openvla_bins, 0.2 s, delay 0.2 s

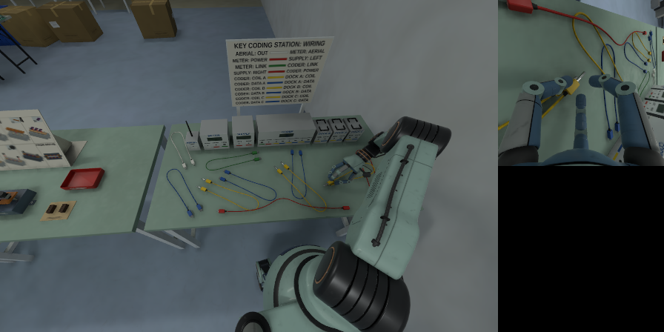R 417 64 819, -65 66 37, -70 -71 4, 30, tips 0 -23 146, 20 11 147, -20 11 147. Base. Head -11 56. Camera 767, 0 -55 -83

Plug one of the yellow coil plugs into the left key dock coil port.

128 131 132 128 128 128 54 128 128 128 128 128 128 128 128 128 128 128 128 128 128
